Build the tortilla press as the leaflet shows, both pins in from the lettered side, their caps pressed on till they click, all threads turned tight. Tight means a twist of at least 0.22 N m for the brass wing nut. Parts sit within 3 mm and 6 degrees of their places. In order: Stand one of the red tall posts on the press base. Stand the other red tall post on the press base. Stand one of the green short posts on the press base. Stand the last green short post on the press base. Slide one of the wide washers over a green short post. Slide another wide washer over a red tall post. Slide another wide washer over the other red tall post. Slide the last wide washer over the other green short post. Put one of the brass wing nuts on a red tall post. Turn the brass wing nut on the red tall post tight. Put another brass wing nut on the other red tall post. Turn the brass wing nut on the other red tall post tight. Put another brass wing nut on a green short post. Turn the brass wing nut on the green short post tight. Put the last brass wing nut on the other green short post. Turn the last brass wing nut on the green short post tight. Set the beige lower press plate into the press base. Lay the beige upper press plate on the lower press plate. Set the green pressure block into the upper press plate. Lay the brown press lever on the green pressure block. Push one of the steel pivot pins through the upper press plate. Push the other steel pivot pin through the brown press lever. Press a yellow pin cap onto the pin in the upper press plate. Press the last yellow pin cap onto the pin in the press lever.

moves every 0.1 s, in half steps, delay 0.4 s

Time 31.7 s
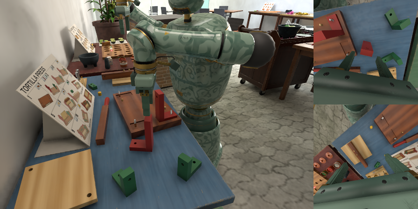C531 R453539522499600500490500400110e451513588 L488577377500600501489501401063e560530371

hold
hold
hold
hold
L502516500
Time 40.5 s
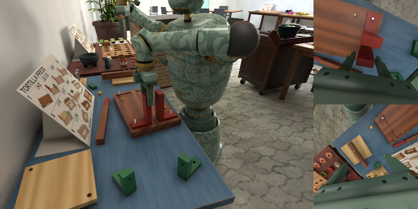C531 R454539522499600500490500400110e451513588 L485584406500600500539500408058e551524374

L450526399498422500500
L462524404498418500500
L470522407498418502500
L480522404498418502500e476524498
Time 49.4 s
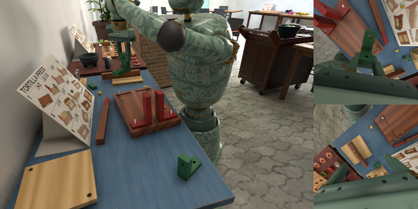C531 R454539522499600500490500400110e451513588 L460558453500600499419501559035e509525402

L499600532502520502500
L501586514
L502560504
L502538502
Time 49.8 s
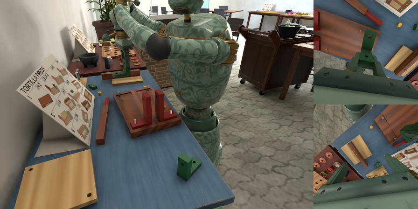C531 R453539522499600500490500400110e451513588 L458572470501600499457501590035e499535413

L502516500
hold
hold
hold
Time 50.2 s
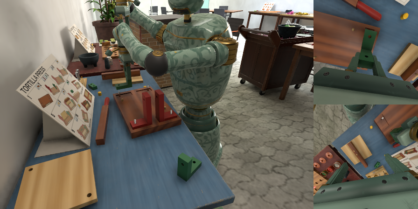C531 R453539522499600500490500400110e451513588 L458588473500600500462500592035e497551414

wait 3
L500500500
L496502498498500498500
L494504498498502496500
L496506500
L498510500
L500510500
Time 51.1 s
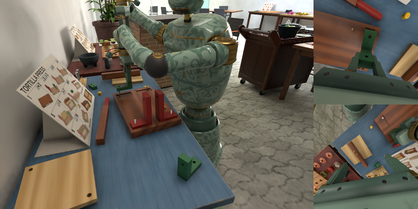C531 R453539522499600500490500400110e451513588 L457589473500600500461500592035e497553414

L500510500498500498500
L500508502
L500508502498500498500
L500510500498500498500
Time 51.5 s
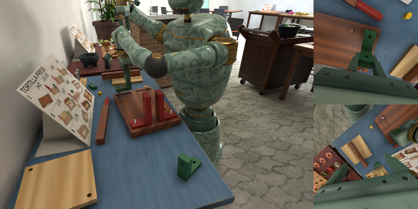C531 R453539522499600500490500400110e451513588 L456591472502600499462501593035e496554415

L500510500496500496500
L500510502
L502508502
L504510500
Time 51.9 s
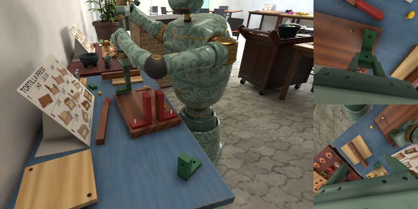C531 R453539522499600500490500400110e451513588 L456593473504600498462503593035e496555416

L504510498
L502510498
L502506500
L500504502
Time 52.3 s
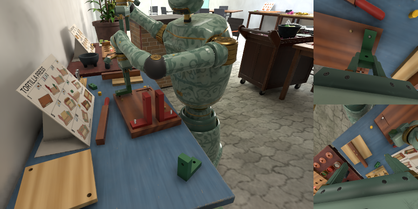C531 R453539522499600500490500400110e451513588 L456596473506600497462505593035e496555417

L498502502
L496502502e499510506
L498502502
L500506500502500504500
